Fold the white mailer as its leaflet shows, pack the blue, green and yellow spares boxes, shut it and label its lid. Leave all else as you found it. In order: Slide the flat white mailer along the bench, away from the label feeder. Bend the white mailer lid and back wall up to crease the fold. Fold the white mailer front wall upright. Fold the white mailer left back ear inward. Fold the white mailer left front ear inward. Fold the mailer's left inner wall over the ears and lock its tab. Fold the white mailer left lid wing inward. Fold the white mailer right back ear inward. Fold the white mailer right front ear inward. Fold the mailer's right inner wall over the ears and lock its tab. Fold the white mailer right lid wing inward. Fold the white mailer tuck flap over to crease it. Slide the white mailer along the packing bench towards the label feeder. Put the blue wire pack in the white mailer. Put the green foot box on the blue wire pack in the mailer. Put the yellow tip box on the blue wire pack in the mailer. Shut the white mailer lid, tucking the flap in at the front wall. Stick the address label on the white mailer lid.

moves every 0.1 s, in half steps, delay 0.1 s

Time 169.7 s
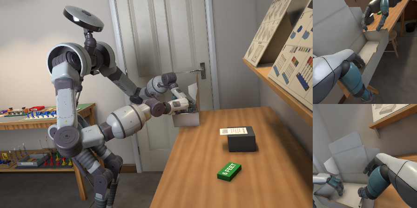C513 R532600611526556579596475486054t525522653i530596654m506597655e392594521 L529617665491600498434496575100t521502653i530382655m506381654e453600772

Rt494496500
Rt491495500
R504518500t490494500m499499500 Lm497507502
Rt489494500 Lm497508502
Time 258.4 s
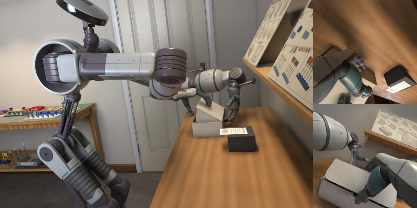C513 R552592589550586512585454475085t522502655i530604655m506611654e513521481 L588600576445517418504403476069t521487653i530398655m506398655e517571669

R526498492501500505500t500511500i500493500m500496500
R528504491503500515500t499511499i500492499m500496499e493488480 Lm498499500
R531512490505500524500t500511499i500490499m500495499e492488474
R532516489506500526500t500513499i500489499m500495500e491492476
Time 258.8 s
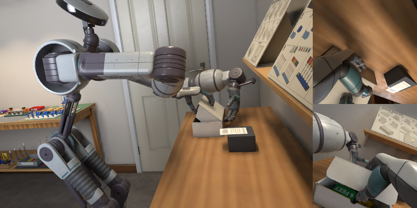C513 R557592587545588513588459475075t522508655i530601655m506606654e512519478 L588600576445517418504403476069t521487653i530398655m506397654e517570669

R524518491505500524500t500515499i499487499m500494500e492498477
Rt500516499i499486499m500493500
R503508499t500508499i499491499m500495500
Rt500502499i500495500m500498500
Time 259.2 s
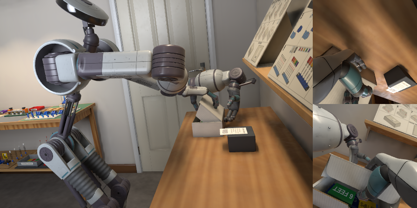C513 R561593586536592515591469473065t521514654i530598654m506601654e512518475 L587600576445517418505403476069t521487653i530398655m505398654e517571669

Rt500498499i500497500m499500500
Rt501497500i500499500
Rt500498500i499499500m500501500 Lm500499500
R500504500501500505500i499499500m500501500
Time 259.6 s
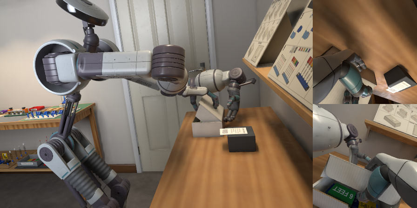C513 R560594586536592515591469474071t522509653i530598654m506602654e512518475 L587600576445517418505403476069t521487653i530398655m505397654e517571669

Rt500502500 Lm501500500
Rt500502500i500499500m500501500
Rt500501500i500499500
R503500499499500502500i500499500
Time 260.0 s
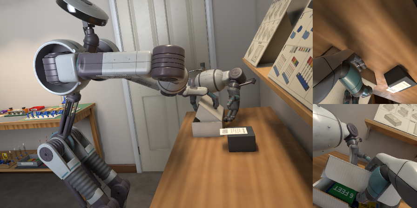C513 R560594586535593516592470473075t522506653i530599654m506603654e511518475 L587600576445517418505403476069t521487653i530398655m506397654e517571669

R504496498t500501500i500499500
R505498499502500508500t499500500i500501500
R508504498506500517500t500499500m500501500
R505506499505500519500i500502500m500502500
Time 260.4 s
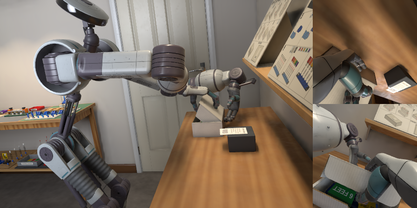C513 R561594586531594516593474473078t521503653i530600654m506604654e511518474 L587600576445517418505403476069t521487653i530398655m506398654e517571669

R501508498504500516500t500499500i500503500m500504500
R495508501t500499500i500503500e499494497
R492508502m500502500e500496500
R492506502
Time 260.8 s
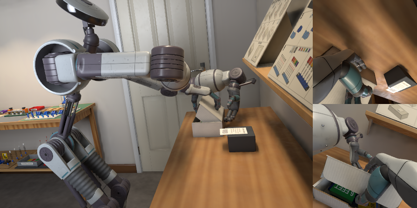C513 R560595586523595518594482472088t522499653i530605654m506609654e511517473 L587600576445517418505403476069t521487653i530398655m506398654e517571669

Rt500503501 Lm499500501
hold
R499504502t499506501m500499501 Lm499500500
Rt499509501i500495501m500498501
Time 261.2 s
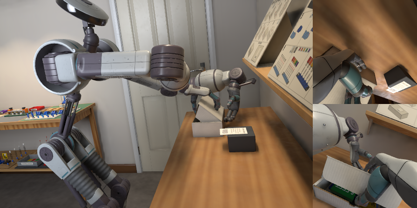C513 R560595586524595518594482472090t522498653i530607654m506611653e511518473 L588600576445517418505403476069t521487653i530398655m506398655e517571669

R494500503499500497500t500504500i500498500m500499500
R488494505497500489500t500499500i500500499m500500499
R480490507496500484500t500497500i500501500
R479486509496500479500t500497500i500501500m500501500 Lm501500500
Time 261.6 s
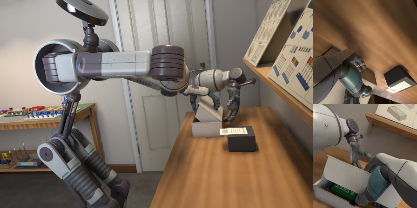C513 R558594587528594517593477473090t522499653i530607654m506611653e511518474 L587600576445517418505403476069t521487653i530398655m505398655e517571669

R479484509496500484500t500498500i500502500m500502500
R480482507499500495500i500502500m500502500e505488512
R480476507500500507500t500496500i500505500m500505500
R483474506504500516500t501496500i500504500
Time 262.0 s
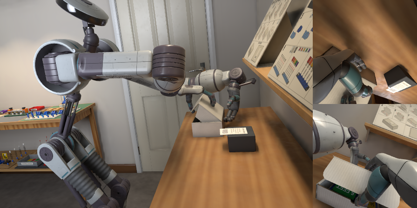C513 R554590588536592515591469473096t522495653i530609654m506613653e512516476 L587600576445517418505403476069t521487653i530398655m506398655e517570669

R488476505506500522500t501496500
R500482500507500525500
R508488498506500526500t500501500e493486480
R512490495508500526500t499503500i500501500m500502500e491486479
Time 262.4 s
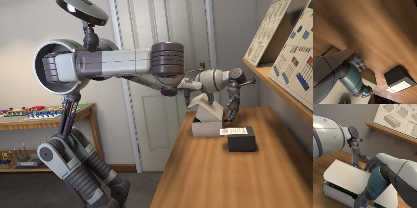C513 R552586589522596519595484472104t523490653i530612654m506617653e511514473 L587600576445517418505403476069t521487653i530398655m506398655e517571669

R509490496507500520500t499503500
Rt499502500i500501500
Rt500502500
hold
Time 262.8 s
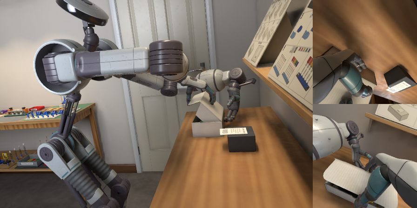C513 R553585588511597522596496472102t522493653i530613654m506618653e510513471 L587600576445517418505403476069t521487653i530398655m506398655e517571669

hold
R485480505497500489500t499503501i500494501m500495501
R471458511495500481500i500492501m500492501
R472444512497498489500m500489501e505466512
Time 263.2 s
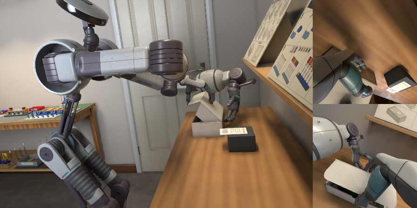C513 R551581589517596520595489472095t521496653i530609655m506614654e510511472 L588600576445517418505403476069t521487653i530398655m506398655e517571669

R488448505500500504500t500500499i500495500m500489500e499466497
R510460494505500512500t500499500i500496500m500495500e492476482
R524474491508500514500m500496500
R528496488508498509500t500513502i499493500m500497500
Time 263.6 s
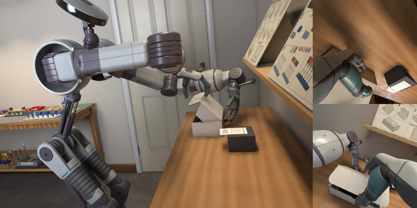C513 R551573589512597523596494472088t521495653i530603655m506605654e510507470 L587600576445517418505403476069t521487653i530398655m506398655e517571669

R524510491506498506500t500502500i500499500m500499500
R512526495503500502500t500502499m500499500
R502530501501500498500t500501499
R491528504497500489500t500507500e503512506
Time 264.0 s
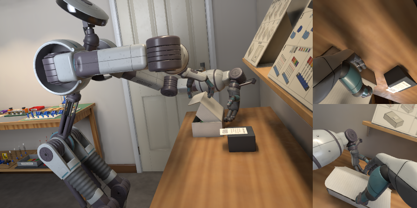C513 R554576588510596525596497472081t521501653i530602655m506603654e509510468 L587600576445517418505403476069t521487653i530398655m506398655e517571669

R484522504495500481500t500510500e506506513
R480516507493500475500e509506517
R480518507492500474500t500511500i500492499m500496499e511512525
R484518507492500474500t501522499i499485499m500492499e511510525
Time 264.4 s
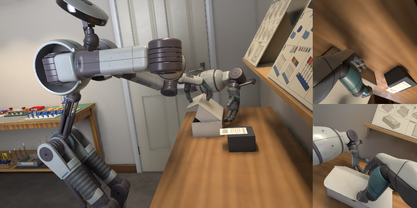C513 R551580589524595522595482473069t522511653i530600655m506602654e510512471 L587600576445517418505403476069t521487653i530398655m506398655e517571669

R486522504493500475500t501524498i499485498m500492499e510514527
R486526504493500475500t500496500i500508501m500504501e511518525
R492524502493500475500t499486500e511518525
R502524501495500481500t498481500e507516516
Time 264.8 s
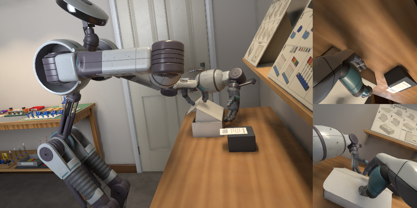C513 R549584589541590517590464474060t522519653i530599655m506600654e512515476 L587600576445517418505403476069t521487653i530398655m506398655e517571669

R514524496498500487500t499488500e502512508
R526522492500500500500t499493500
R533524487503500511500t500498500
R541520485505500524500t500502500
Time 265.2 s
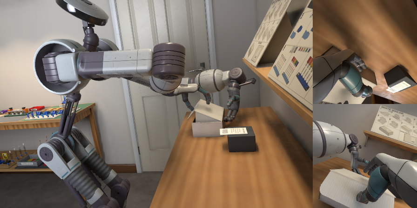C513 R553589588542589517589463475077t521504653i530602655m506602655e512517476 L587600576445517418505403476068t521487653i530398655m506398654e517570669

R543518486506500529500t500506500e488498472 Lm499499500
R531510490506500522500t499509500e492492482
Rt499512500
Rt499515500
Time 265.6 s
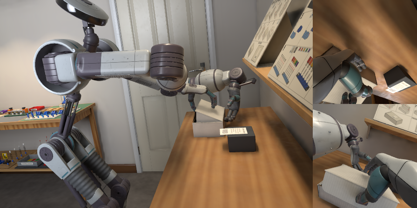C513 R558591587528594521594478474079t522502653i530602655m506602655e510517472 L588600575445518418504403476068t521487653i530398655m507398654e517570669

Rt499516500
Rt498518500 Lm497498500
Rt498519500
R508498498t498520500
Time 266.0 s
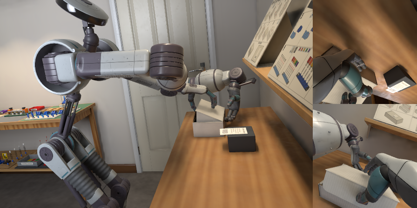C513 R557591587528594521594478474077t522505653i530602655m506602655e510517472 L588599575445518418504403477068t521487653i530398655m507398654e517570669

R509492496t498521500
R510484494t499522500 Lm496498501
R513480494t499522499
R515480495t498522499
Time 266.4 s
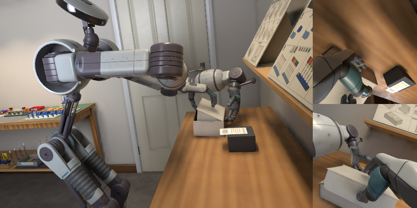C513 R558588587528594521594478474071t522511653i530602655m506602655e510515471 L588599575445518418503403477068t521487653i530398655m507398654e517570669

R517482494
R518486492t498519498e499484497 Lm495498501
R519492490
R517500491t497518498
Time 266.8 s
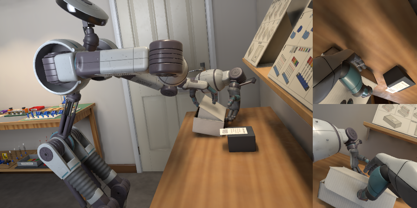C513 R560585587528594521594478474067t523515653i530602655m506602655e510512471 L588599575446518418503403477069t521487653i530398655m507397655e517570669

R514504492 Lm494499500
hold
Rt496517499
hold
Rt495516499
